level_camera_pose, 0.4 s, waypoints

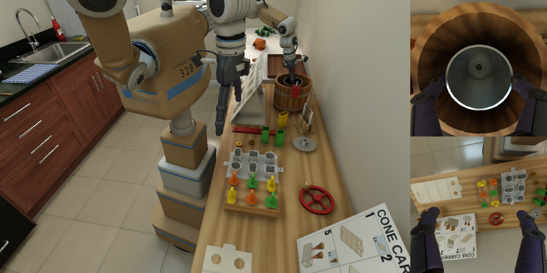R 41 306 448, 0 100 0, 39 0 92, 126, tips 0 -74 146, 0 74 147. L 458 605 1141, 25 97 -6, -21 0 -98, 92, tips 0 56 146, 0 -53 147. Base. Camera 760, -4 65 76, 100 6 0
R510577362500600500539500592126t500500500i500500500 L615651535525597494479500402092t500500500i500500500 B500500500

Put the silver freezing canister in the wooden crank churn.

L615652535526597494479500402077t500476499i500537495
